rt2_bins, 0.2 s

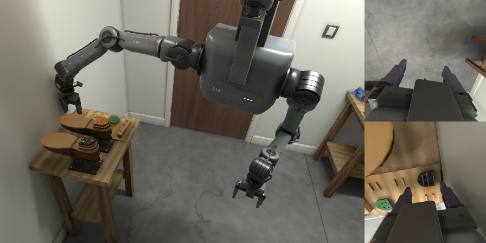R 158 -822 89, 0 1 -100, 15 -99 -1, 74. L 260 188 78, 0 0 -100, 0 -100 0, 94. Base. Camera 956 88 1014, -72 -24 -65, -39 92 9

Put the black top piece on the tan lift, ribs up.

0 128 127 118 127 128 126 54 128 128 128 128 128 128 0 128 128 128
